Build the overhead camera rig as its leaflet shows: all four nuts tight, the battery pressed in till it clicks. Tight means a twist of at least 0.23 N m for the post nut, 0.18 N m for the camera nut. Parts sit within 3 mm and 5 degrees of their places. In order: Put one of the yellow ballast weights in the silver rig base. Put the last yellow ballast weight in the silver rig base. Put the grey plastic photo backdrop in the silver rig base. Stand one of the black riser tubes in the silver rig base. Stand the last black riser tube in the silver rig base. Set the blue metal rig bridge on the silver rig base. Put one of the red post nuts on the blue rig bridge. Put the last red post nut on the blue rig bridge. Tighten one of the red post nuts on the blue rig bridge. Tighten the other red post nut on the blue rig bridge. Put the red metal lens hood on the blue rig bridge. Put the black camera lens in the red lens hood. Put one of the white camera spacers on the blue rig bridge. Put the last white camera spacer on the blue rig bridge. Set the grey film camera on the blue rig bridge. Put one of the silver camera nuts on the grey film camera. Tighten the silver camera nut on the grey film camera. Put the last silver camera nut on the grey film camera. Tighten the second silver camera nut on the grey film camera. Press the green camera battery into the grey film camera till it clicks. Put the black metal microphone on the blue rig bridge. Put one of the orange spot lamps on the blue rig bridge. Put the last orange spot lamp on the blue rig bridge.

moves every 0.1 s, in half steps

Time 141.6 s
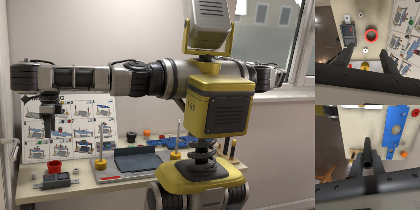C518 R564595576501600500441500581022e636554565 L408619514500600500489500599062e419547445

R427440454e434468542
R425442454e430444538 Le500502500
R427444452e428436532
R431444454e429442524
R444452465e443442513
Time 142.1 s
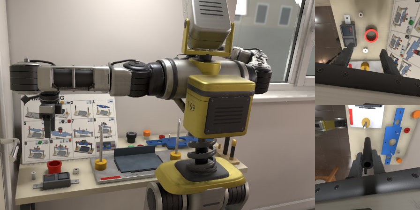C518 R545579563501600500441501581022e616541574 L408619514500600500489500599062e419547445

R461468474
R479484487
hold
hold
R500500500
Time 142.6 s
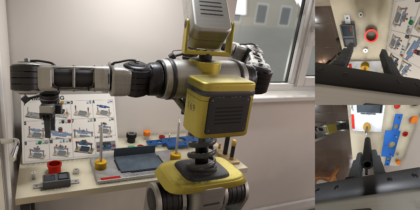C518 R541576560501600500441501581022e610536575 L408619514500600500489500599062e419547445

R498500498
R487508491
R477518481
R481520485
R494520494
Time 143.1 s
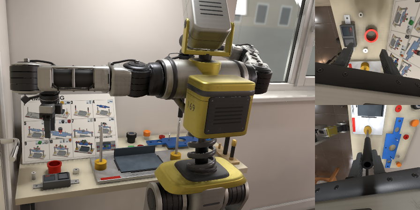C518 R537579557501600500441501581022e606537576 L408620514500600500489500599062e419547445

R500522500
R500526500
R500528500
R500532500
R500546500
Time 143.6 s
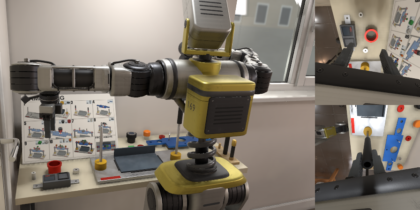C518 R537588557501600500441501581022e606541576 L408619514500600500489500599062e419547445

R500562500
R500576500
R502584500
R502588500
R500586500e502536498
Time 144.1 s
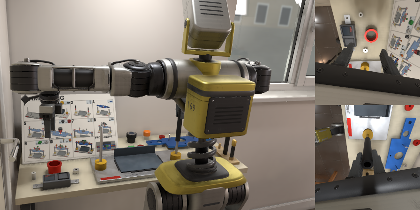C518 R537610557501600499441501581022e607552576 L408619514500600500489500599062e419547445

R500576500
R500564500
R500544500
R500526500
R500516500
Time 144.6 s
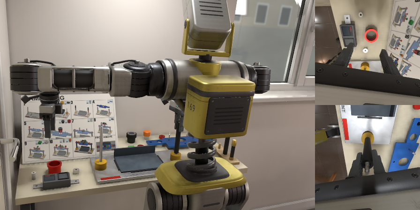C518 R537623557501600500441501581022e607559575 L408619514500600500489500599062e419548445

R500514500
R500510500
hold
hold
R500504500500500500514
R500504500500500500512
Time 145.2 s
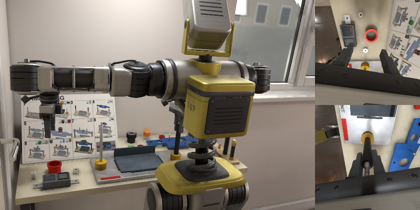C518 R537625557501600500441500581027e607560575 L408619514500600500489500599062e419548445

hold
hold
R500488500
R500466500
R500450500
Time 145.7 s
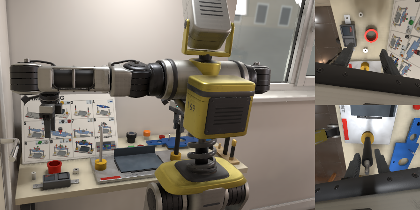C518 R537622557500600500441500581034e607558576 L408619514500600500489500599062e419548445

R500442500
R502440500
R504440500
R512456505498502502500
R531482512494504508500
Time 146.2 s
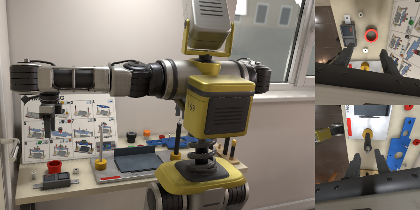C518 R539607558500600499442500581034e609551576 L408619514500600500489500599062e419548445

R553502519491506513504
R574512526487508519500
R586516531487510521500
R588516533487510521500
R588516533487510523500
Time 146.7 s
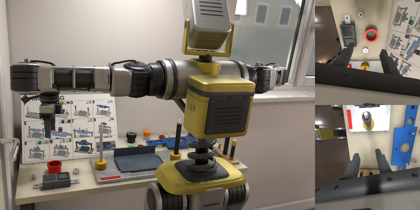C518 R558609565482598489448500586038e640553562 L408619514500600500489500599062e419548445

R588516535487510523500
R588514535487508523503
R588514535487508523500
R590516535489510523496
R588516535491510523500
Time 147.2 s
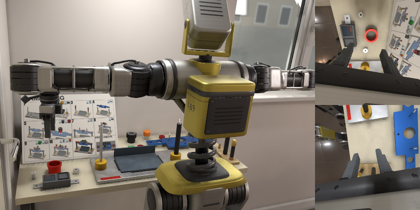C518 R583613576460589480456500590037e659551540 L408619514500600500489500599062e419548445

R588514535491510523500
R588514535489508523500
R578512532491508521500
R557508525495506516500
R535506514497502510504
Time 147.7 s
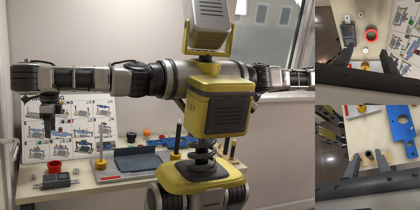C518 R604617585441577477464500593037e662549534 L408619514500600500489500599062e419548445

R514504505
R502502500500500500497
hold
hold
hold
hold
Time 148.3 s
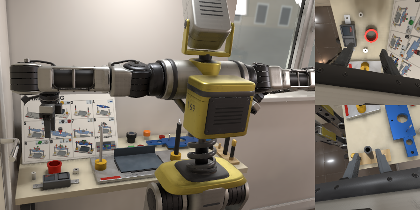C518 R606617585440576477464500593038e662549534 L408619514500600500489500599062e419548445

R492520496
R482540493500502498500
R478550493
R480550493
R484540495
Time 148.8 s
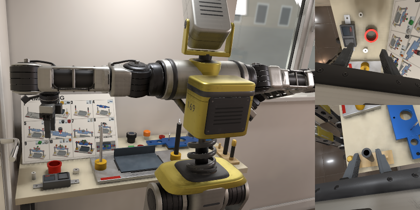C518 R602627584440577477465500594038e661552537 L408619514500600500489500599062e419548445

R488528497
R496514496
R500504498
hold
R500500500500500500476
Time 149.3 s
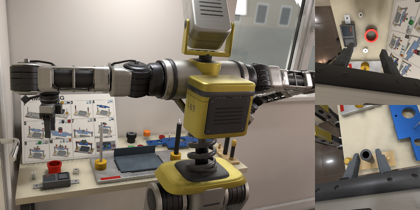C518 R600631583440577477465500594038e660553538 L408619514500600500489500599062e419548445

hold
hold
hold
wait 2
R500480500500500500490
R500462500
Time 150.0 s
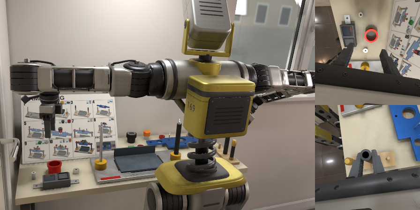C518 R600629583440577477465500594021e660552538 L408619514500600500489500599062e419548445

R500452500
R494452502
R474454507
R451456511
R429450514e487502527
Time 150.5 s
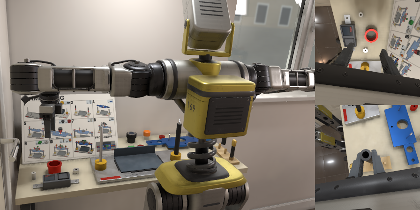C518 R595617584440577477465500594021e661550537 L408619514500600500489500599062e419548445

R417444517e480500539
R413440519
R411440519
R411442513
R408444507
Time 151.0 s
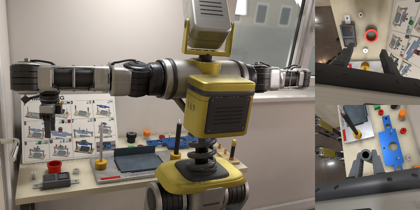C518 R571601588441577477465501594021e653551549 L408619514500600500489500599062e419547445

R406450495
R403458481
R404466465e460488540
R407472453
R409476447
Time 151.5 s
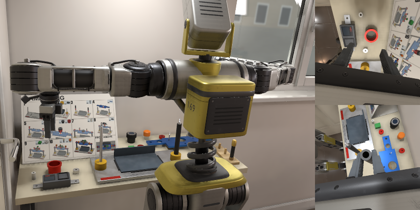C518 R544590581440577477465500594021e642549561 L408620514500600500489500599062e419548445

R411480445
R411482443
R411482443
R411482443
R411482443e418480535
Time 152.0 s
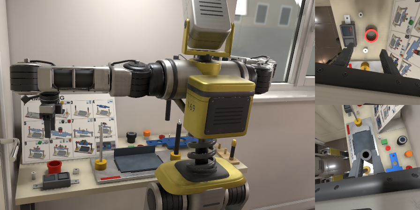C518 R520584565440577477465500594021e624547571 L408619514500600500489500599062e419548445

R409480441e416476531
R409480443500500502500e411476525
R411482443e405474517
R411480443
R411480443
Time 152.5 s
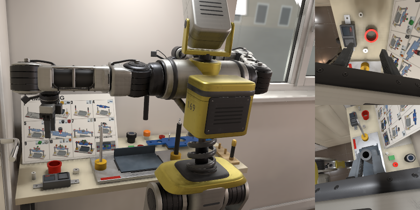C518 R495579549440577477465500593021e598540577 L408620514500600500489500599062e419548445

R411480443
R411482445
R415482447
R431484456
R450488469
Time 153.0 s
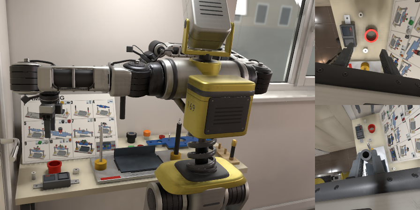C518 R472575533440577477465500594021e572535573 L408619514500600500489500599062e419547445

R475492485
R494498496
R500500500
hold
R496500498
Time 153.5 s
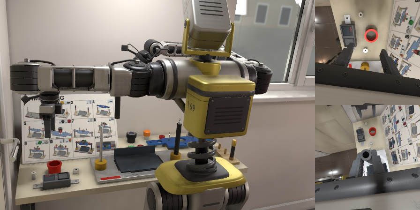C518 R469574531440577477465500594021e569534572 L408619514500600500489500599062e419547445

R480500493
R459500484
R445502479500500502500
R443504477
R459508484500500502500
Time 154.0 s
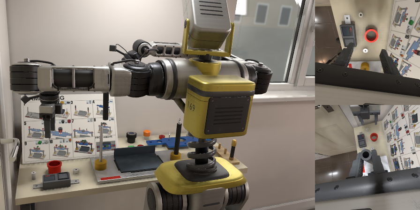C518 R456575526440576477464500593021e558535567 L408619514500600500489500599062e419547445

R477512491
R490514497
R496516498
R500522500
R502526500
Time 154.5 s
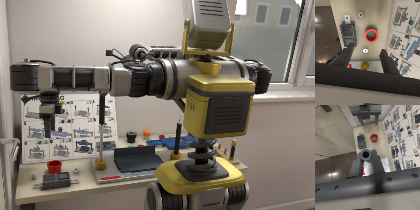C518 R454580526439576477464500593021e555538565 L408619514500600500489500599062e419547445

R502528502
R500532502e502508502
R500546500
R500564500500500500500
R500578500
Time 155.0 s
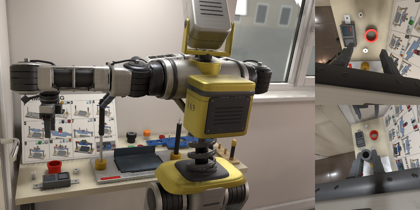C518 R454593526439576477464500593021e555543566 L408619514500600500489500599062e419547445

R500584500
R500586500
R502586500
R502578500
R500564500
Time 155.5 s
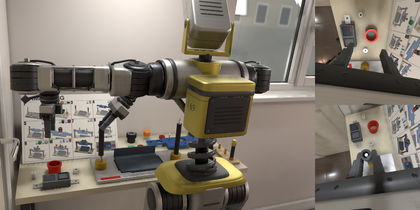C518 R454616526439576477464500593021e554556564 L408619514500600500489500599062e419547445

R500542500
R502526500
R500518500
R500516500
hold
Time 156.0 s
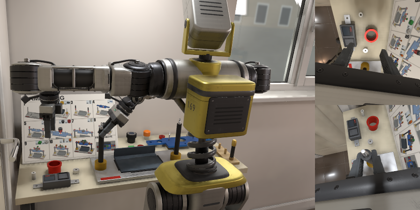C518 R454622526439576477464500593021e553560563 L408619514500600500489500599062e419547445

hold
hold
R502506500500500500515
R502506500500500500513
R500504500
hold
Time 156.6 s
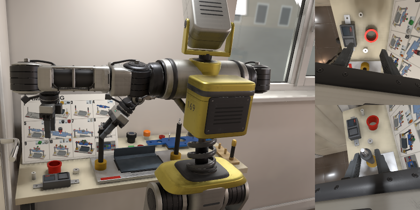C518 R454623526439576477464500593034e553561563 L408620514500600500489500599062e419547445

R500488500
R500466500
R500450502
R500440502
R502440500e504458508
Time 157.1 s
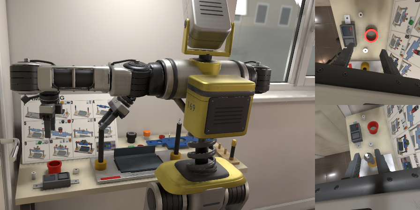C518 R454613526439576477464500593034e554555565 L408619514500600500489500599062e419547445

R502442500500500498500
R511460509500500496504
R527488523502500494500
R548514537504500492500
R565530549505500488500
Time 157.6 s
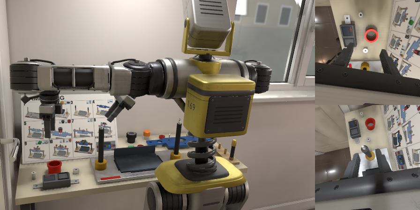C518 R462607532443579479465500594038e559549568 L408619514500600500489500599062e419547445

R575538558505500484500
R579538560505498484500
R581540560505498484503
R581540562505500484500
R579538562505500484500
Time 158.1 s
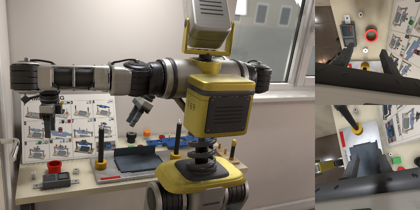C518 R482616547454587482464500593041e575549575 L408619514500600500489500599062e419547445

R579538560505500484500
R579538560507500484504e551496509
R581538562507500484500e550494507
R581536562505500484500e548496505
R579536562505500484500 Le500498502
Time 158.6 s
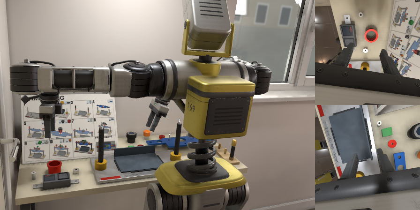C518 R506628566469594488464500593045e589549577 L408620514500600500489500599062e419548445

R579536562507500484504
R581538562507500484500
R581540562505502484500
R579538560505502484500
R579536560505500484504
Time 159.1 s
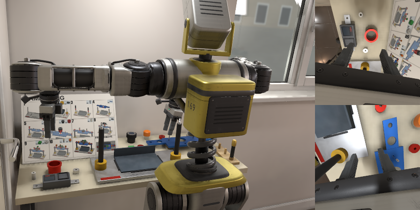C518 R528638583484598494465500594053e600551577 L408619514500600500489500599062e419547445

R581536562507500484500
R581536562507500484500
R579536560505500484500
R569530552505500486503
R554524541505500490500
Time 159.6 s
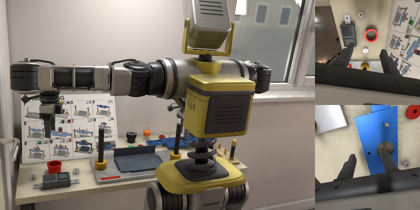C518 R549647599498600499465500594056e606554576 L408619514500600500489500599062e419547445

R533514526504500494500
R515506511
R502500502500500498500
hold
hold
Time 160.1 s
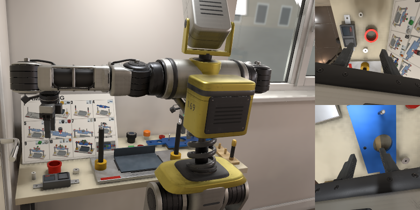C518 R552649602500600500465500594056e607554576 L408619514500600500489500599062e419547445

hold
R498520498
R498538496
R500548496
R500546498
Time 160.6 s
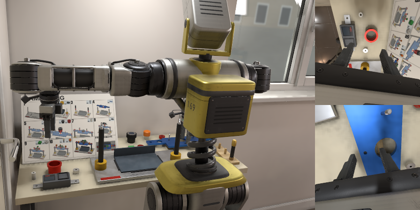C518 R552657601500600499465501594056e605559576 L408619514500600500489500599062e419547445

R500538500
R498526500
R500512500
R500502500
hold
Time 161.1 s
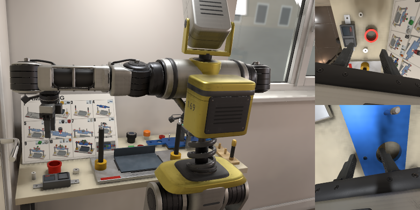C518 R552661601500600500465500594056e603563575 L408619514500600500489500599062e419547445

R500500500502500500476
hold
R500500500500500500500
hold
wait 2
R498474498500500500490
